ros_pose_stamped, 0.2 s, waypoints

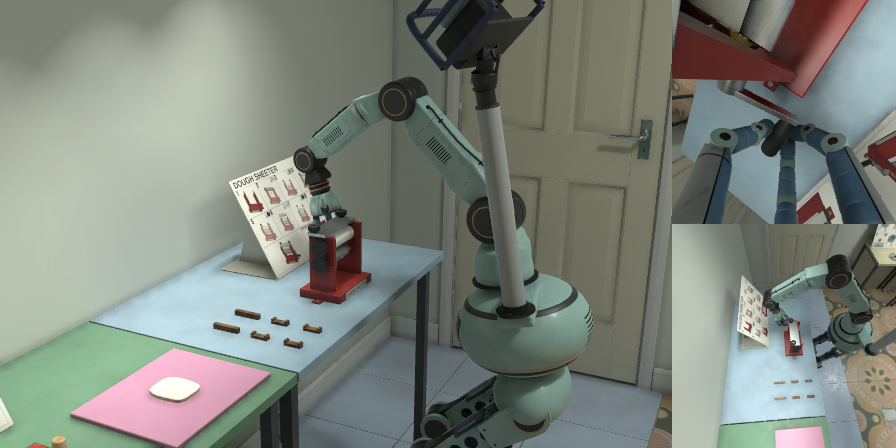R 421 -117 80, -31 4 -95, 94 -16 -31, 15, tips 0 -22 148, 9 9 147, -8 10 147. Base. Camera -282 1997 835, 30 -91 -30, -95 -31 -1
pose: {position: {x: 0.4207, y: -0.1168, z: 0.0803}, orientation: {x: -0.753, y: -0.639, z: 0.106, w: 0.118}}
gripper: {position: 0.0155}
thumb: {thumb_x: 0.0000, thumb_y: -0.0216, thumb_z: 0.1482}
index: {index_x: 0.0092, index_y: 0.0092, index_z: 0.1470}
middle: {middle_x: -0.0077, middle_y: 0.0100, middle_z: 0.1470}
base: {forward: 0.0000, left: 0.0000, turn_left: 0.000}

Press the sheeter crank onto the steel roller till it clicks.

pose: {position: {x: 0.4200, y: -0.1216, z: 0.0814}, orientation: {x: -0.752, y: -0.640, z: 0.107, w: 0.117}}
gripper: {position: 0.0009}
thumb: {thumb_x: 0.0000, thumb_y: 0.0011, thumb_z: 0.1367}
index: {index_x: 0.0069, index_y: -0.0037, index_z: 0.1433}
middle: {middle_x: -0.0037, middle_y: -0.0050, middle_z: 0.1419}
base: {forward: -0.0001, left: -0.0002, turn_left: -0.001}
